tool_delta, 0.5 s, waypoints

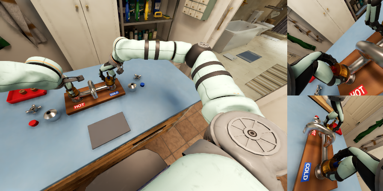R -156 375 384, 2 100 0, -99 2 16, 35, tips 13 16 104, 20 63 105, 6 64 105. L -312 376 295, 0 100 0, 58 0 -81, 35, tips 14 -16 105, 20 -62 105, 5 -63 105. Base. Camera 466, 7 79 61, 100 -8 0

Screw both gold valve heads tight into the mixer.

R500501500500501617485t501514497i499492498m500491498 L499499501499500617485t499485497i499509498m500507498 B500500500
